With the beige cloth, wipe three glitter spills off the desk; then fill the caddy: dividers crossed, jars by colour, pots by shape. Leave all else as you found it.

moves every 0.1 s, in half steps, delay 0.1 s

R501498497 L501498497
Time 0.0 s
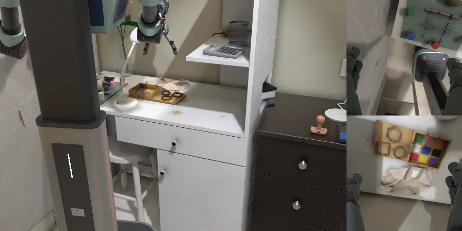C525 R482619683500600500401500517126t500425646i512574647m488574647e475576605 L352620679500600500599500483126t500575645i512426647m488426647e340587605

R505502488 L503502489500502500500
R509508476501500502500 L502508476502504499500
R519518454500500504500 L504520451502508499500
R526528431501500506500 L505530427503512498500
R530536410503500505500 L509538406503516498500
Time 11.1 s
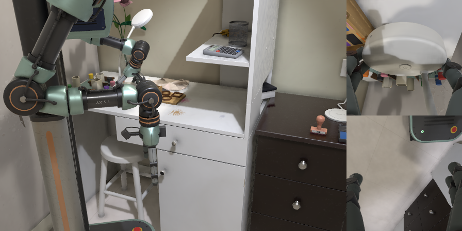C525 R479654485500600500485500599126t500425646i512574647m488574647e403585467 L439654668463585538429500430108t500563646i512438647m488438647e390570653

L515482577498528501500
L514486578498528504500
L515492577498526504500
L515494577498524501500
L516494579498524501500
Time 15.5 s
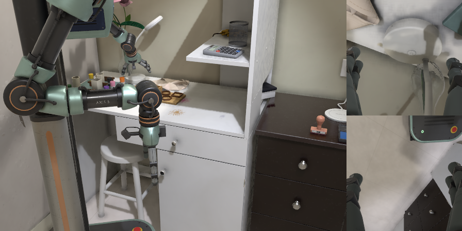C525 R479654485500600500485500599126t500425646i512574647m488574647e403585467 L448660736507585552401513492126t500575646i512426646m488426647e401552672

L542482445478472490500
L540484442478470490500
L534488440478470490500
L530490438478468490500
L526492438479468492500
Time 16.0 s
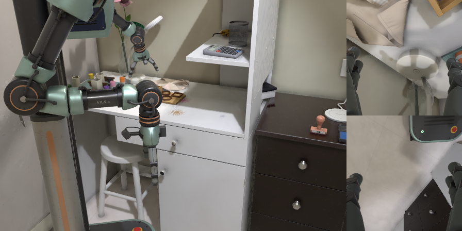C525 R479654485500600500485500599126t500425646i512574647m488574647e403585467 L458657721504593536408517465126t500575646i512426647m488426647e404547675

L526494438480466491500
L524496439482466492500
L522496436480466493500
L522498436481466495500
L521500437482466497500
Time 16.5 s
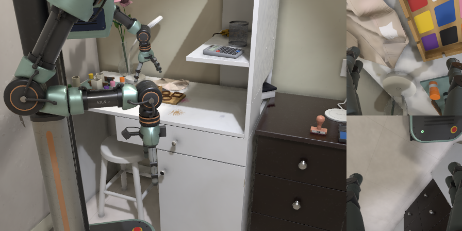C525 R479654485500600500485500599126t500425646i512574647m488574647e403585467 L464656705502598520424514436126t500575646i512426647m488426647e405549675

L522502438482466497500
L522502438482466497500
L520502439485466498500
L517504446486470499500
L513508455488476500500
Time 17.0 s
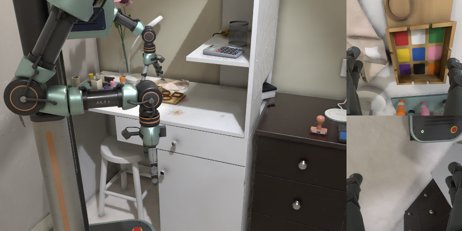C525 R479654485500600500485500599126t500425646i512574647m488574647e403585467 L470657688500600504450504414126t500575646i512426647m488426647e405556671

L509514472493484500500
L502518485496492500500
L501512495498496501500
hold
L500498500
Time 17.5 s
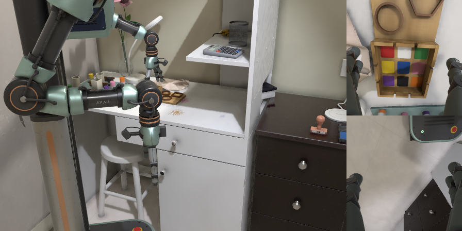C525 R479654485500600500485500599126t500425646i512574647m488574647e403585467 L472661684500600500457500410126t500575646i512426647m488426647e405562667

hold
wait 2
L499496498
L500496496
hold
hold
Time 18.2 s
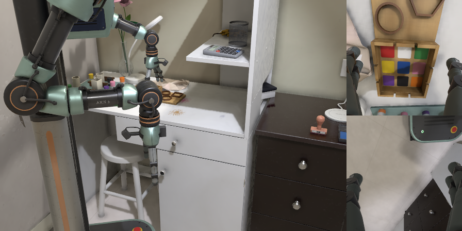C525 R479654485500600500485500599126t500425646i512574647m488574647e403585467 L471660684500600500457500410126t500575646i512426647m488426647e405562668

hold
L502508499
L502518499
L501528497
L501530497t500495500i500504500m500504500
L501526497i500505500m500505500
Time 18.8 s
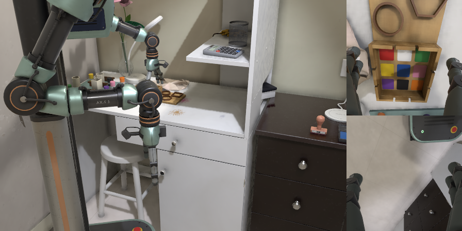C525 R479654485500600500485500599126t500425646i512574647m488574647e403585467 L472665684500600500457500410126t500575646i512427647m488426647e406568663

L501518497t500496500i500505500
Lt500496500i500505500m500504500
L499502498i500505500m500504500
Lt500497500i500504500m500504500
Lt500497500i500504500m500503500
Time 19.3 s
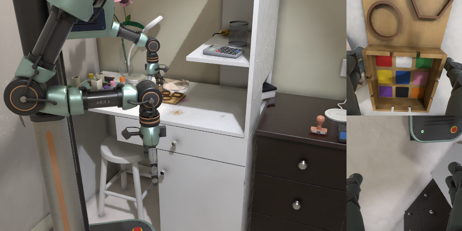C525 R479654485500600500485500599126t500425646i512574647m488574647e403585467 L472669684500600500457500410116t500568646i512435647m488435647e407571661

Li500499500m500504500
Lt500501500i500501500m500499500
Lt500487503i500511502m500509502
Lt500473503i500522503m500520503
Lt500462501i500529502m500529502
Lt500464501i500529502
Lt500463500i500530501m500529501
Lt500464500
L500496500
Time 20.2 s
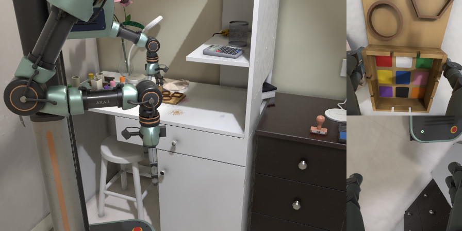C525 R479654485500600500485500599126t500425646i512574647m488574647e403585467 L472668683500600500457500410110t500564646i512437647m488437647e406571661

L500486500
L496476498
L484474484
L469482467
L456486454
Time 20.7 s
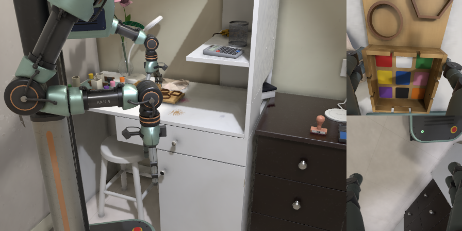C525 R479654486500600500485500599126t500425646i512574647m488574647e403585467 L469665681500600500457500410110t500564646i512437647m488437647e403565665

L450490448
L446492444
L446496444
L446496444
L448496445
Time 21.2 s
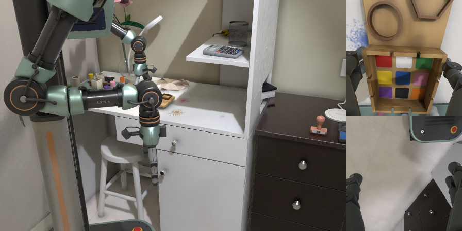C525 R479654485500600500485500599126t500425646i512574647m488574647e403585467 L456664667500600500457500410110t500564646i512437647m488437647e394556667

L446496444
L448498445
L452502450
L461506458
L475514473
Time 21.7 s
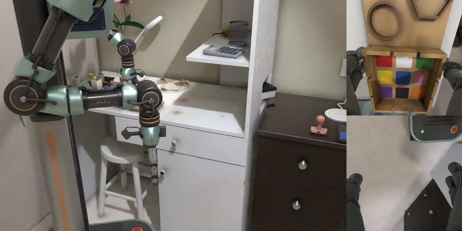C525 R479654485500600500485500599126t500425646i512574647m488574647e403585467 L443665655500600500457500410110t500564646i512437647m488437647e386552664

L490518487
L498512497
hold
hold
L502496499
hold
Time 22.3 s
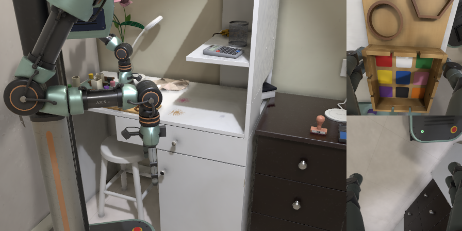C525 R479654485500600500485500599126t500425646i512574647m488574647e403585467 L442668653500600500457500410110t500564646i512437647m488437647e383556659

hold
hold
hold
L502498499
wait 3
Lt500482502i500515502m500515502
Lt500500501i500500501m500500501
Lt500501500i500498500m500498500
L499498498t500502500i500497500m500498500
Lt500503500i500497500m500497500
Lt500505500i500495500m500495500
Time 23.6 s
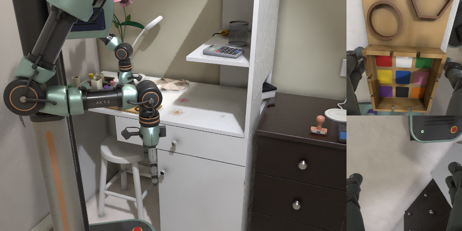C525 R479654485500600500485500599126t500425646i512574647m488574647e403585467 L442668653500600500457500410119t500569646i512433647m488433647e384557659

Li500497500
Lm500498500
L502490499t500502500i500498500m500498500
L502474499
L506464506t500490500i500509500m500508500
L514462515t500488500i500512500m500511500
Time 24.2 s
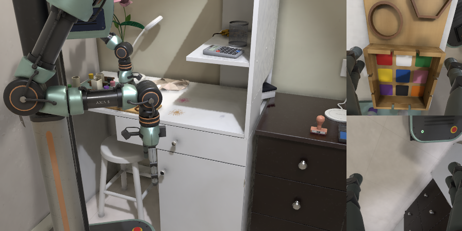C525 R479654485500600500485500599126t500425646i512574647m488574647e403585467 L442665653500600500457500410126t500573646i512429647m488429647e386551665

L531468533499500503500t500490499i500511499m500510499
L549472555499502505500t500493499i500511499m500510499
L563478574t500494500i500511500m500510500
L569482585501500502500t500495500i500513500m500512500
L567484588502498499500t500494500i500506500m500512500
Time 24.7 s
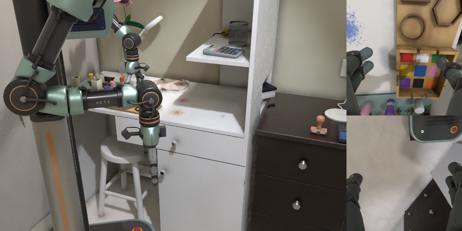C525 R479654485500600500485500599126t500425646i512574647m488574647e403585467 L455658669497600500456498410090t500557646i512451646m488448647e400543675

L559482584501496497500t500493500i500505500m500504500
L546482570t500492500i500504500m500505500
L530486550502498496500t500491500m500503500
L516492528t500495500i500507500m500508500
L505494509501500497500t500501500i500501500m500501500
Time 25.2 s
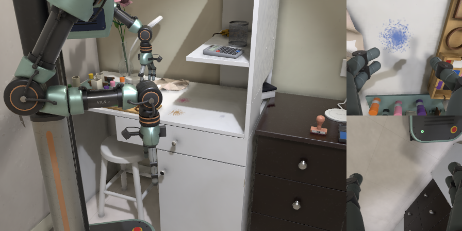C525 R479654485500600500485500599126t500425646i512574647m488574647e403585467 L465655685499600500458500409071t500546646i512458646m488458647e405545676

Lt500499500
L499498498t500491499i500506499m500506499
Lt500497500i500499500m500499500
hold
R499504498 L499502498t500503500e500506500
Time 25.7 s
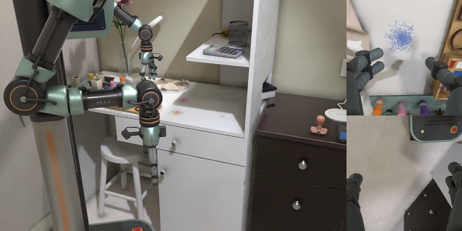C525 R479654485500600500485500599126t500425646i512574647m488574647e403585467 L465655685500600500458500409066t500542646i512459646m488459647e405545676

R499518498e500518500 L499516498e500518500
R499532498e500532500 L499530498e500532500
R499536498e500540500 L501536497e501536502
R501528497e499532498 L502528499e501528502
R501516497e500518500 Le501516502
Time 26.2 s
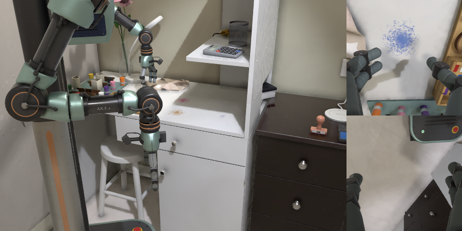C525 R479661485500600500485500599126t500425646i512574647m488574647e403592467 L465662685500600500458500409069t500544646i512458646m488458647e405552676

Re500504500 L499500498
R499500498
hold
hold
L508500509
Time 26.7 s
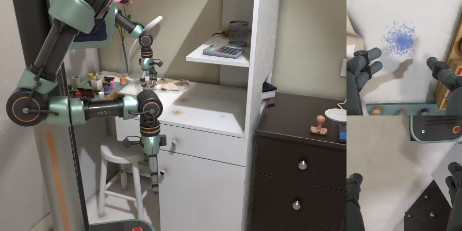C525 R479661485500600500485500599126t500425646i512574647m488574647e403592467 L465662685500600500458500409069t500544646i512458646m488458647e405552677

L518500522
L533498541503500501500
L544498555
L554500568503498501500
L560500574
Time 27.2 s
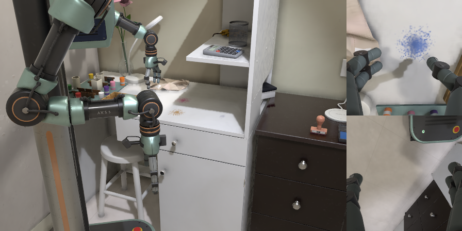C525 R479661485500600500485500599126t500425646i512574647m488574647e403592467 L473662695500600501458500409069t500544645i512458646m488458647e409565672

L561498580
L557498576500498500500
L547498567
L535500551
L520508534502500499500
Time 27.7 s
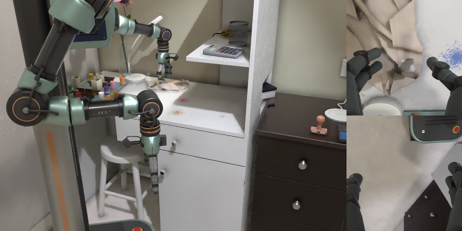C525 R479661485500600500485500599126t500425646i512574647m488574647e403592467 L487663715499600500460499408069t500544645i512458646m488457647e431577666

L508514514
L499510503
L497502499
hold
hold
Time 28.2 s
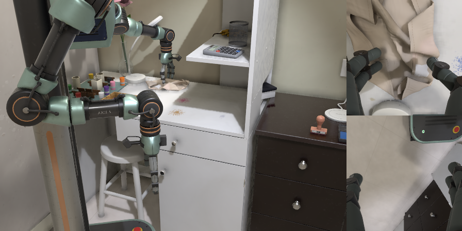C525 R479661485500600500485500599126t500425646i512574647m488574647e403592467 L489665717500600500460500408069t500544645i512458646m488457647e435578665

hold
hold
L499496498
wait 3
L498510497
L498522497
L499530498
L500528500
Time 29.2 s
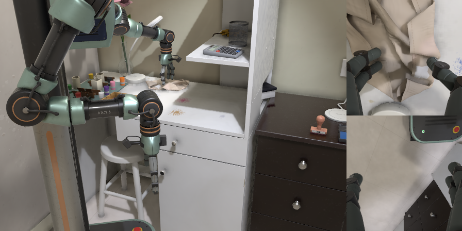C525 R479661485500600500485500599126t500425646i512574647m488574647e403592467 L488669717500600500460500408069t500544645i512458646m488457647e438579664

L501524497
L499516498
L499508498
hold
hold
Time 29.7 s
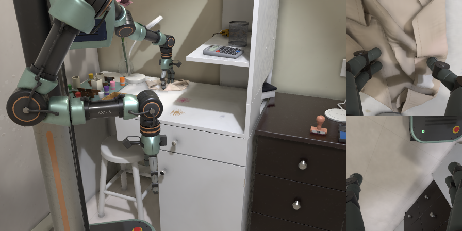C525 R479661485500600500485500599126t500425646i512574647m488574647e403592467 L488673717500600500460500408069t500544645i512458646m488457647e442580662

Lt500496500i500504500m500504500
Lt500495500i500505500m500505500
Lt500495500i500505500
Lt500495500i500505500m500505500
Lt500495500i500505500m500505500
Lt500495500i500505500m500505500
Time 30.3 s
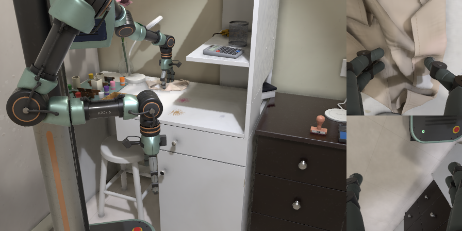C525 R479661485500600500485500599126t500425646i512574647m488574647e403592467 L488673717500600500460500408057t500538646i512464646m488463647e442580662

Lt500495500i500505500m500505500
Lt500495500i500505500m500505500
Lt500495500i500505500m500505500
Lt500495500i500505500m500505500
Lt500495500i500505500m500505500
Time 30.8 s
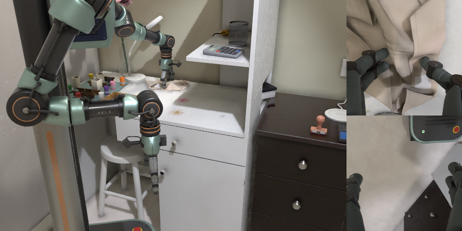C525 R479661485500600500485500599126t500425646i512574647m488574647e403592467 L488673717500600500460500408044t500531646i512471647m488470647e442580662

Lt500495500i500505500m500505500
Lt500495500i500505500m500506500
Lt500495500i500505500m500505500
Lt500495500i500505500m500506500
Lt500495500i500505500m500506500
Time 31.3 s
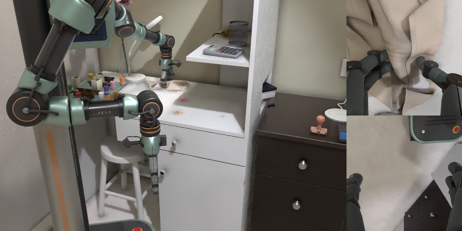C525 R479661485500600500485500599126t500425646i512574647m488574647e403592467 L488673717500600500460500408029t500524646i512478647m488478647e442580662

Lt500495500i500505500m500506500
Lt500495500i500505500m500506500
Lt500495500i500505500m500506500
Lt500495500i500505500m500506500
Lt500495500i500505500m500506500
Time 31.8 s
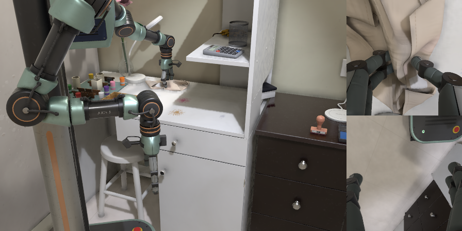C525 R479661485500600500485500599126t500425646i512574647m488574647e403592467 L488673717500600500460500408016t500518646i512485647m488485647e442580662

Lt500495500i500505500m500506500
Lt500495500i500505500m500506500
Lt500495500i500505500m500506500
Lt500495500i500505500m500506499
Lt500495500i500505500m500506499
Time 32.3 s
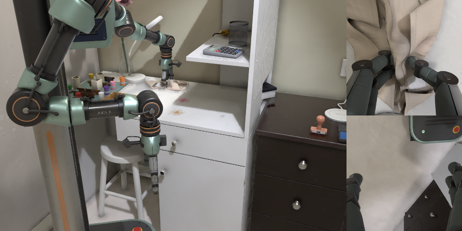C525 R479661485500600500485500599126t500425646i512574647m488574647e403592467 L488673717500600500460500408000t500510646i512492647m488494647e442580662

Lt500495500i500506500m500506500
Lt500499500i500506500
Lt500493497i500506497m500506497
Lt500480490i500515492m500516491
Lt500470482i500522487m500524486
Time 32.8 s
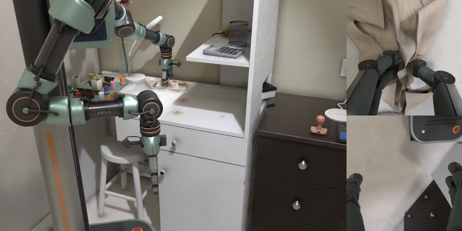C525 R479661485500600500485500599126t500425646i512574647m488574647e403592467 L488673717500600500460500408000t500509646i512496647m488496648e442580662

Lt500467479i500525485m500527484
hold
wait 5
L491498485
L479500468
L464500447
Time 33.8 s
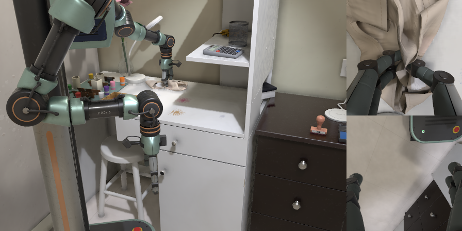C525 R479661485500600500485500599126t500425646i512574647m488574647e403592467 L488673715500600500460500408000t500508646i512496647m488497647e436581662

L455500429
L447502415
L448504412
L448506417
L452506424
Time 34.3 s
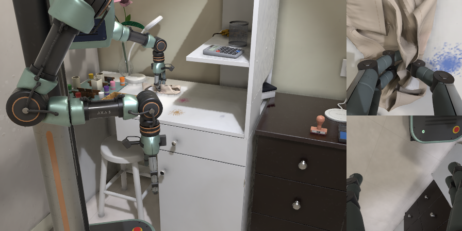C525 R479661485500600500485500599126t500425646i512574647m488574647e403592467 L475673695500600501460501409000t500507646i512496647m488497647e412578664

L454506434
L458506448
L461506477
L466506509
L492506530
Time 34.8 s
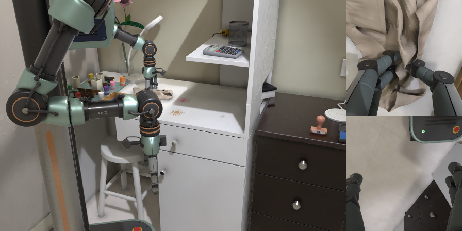C525 R479661485500600500485500599126t500425646i512574647m488574647e403592467 L466673686500600501460501408000t500507646i512496647m488497647e403570666

L524506537
L549506513
L553506480
L528506453
L496506442
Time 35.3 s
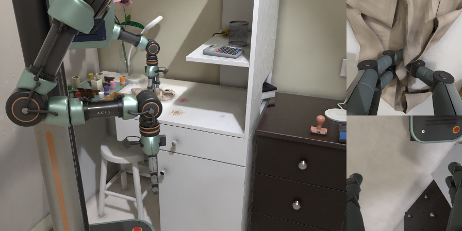C525 R479661485500600500485500599126t500425646i512574647m488574647e403592467 L474673687500600500460500408000t500507646i512496647m488497647e408577663

L460506461
L443506490
L450506530
L476506554
L509506555
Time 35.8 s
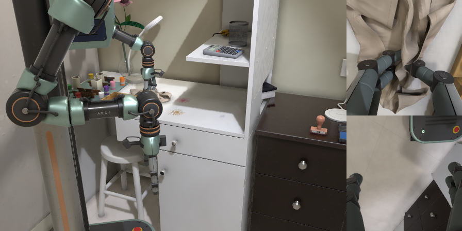C525 R479661485500600500485500599126t500425646i512574647m488574647e403592467 L465673684500600500460500408000t500507646i512496647m488497647e403570666

L537506539500500500500
L554504509498500497500
L565504484498500492500
L574502463496500489500
L584502450494500485500
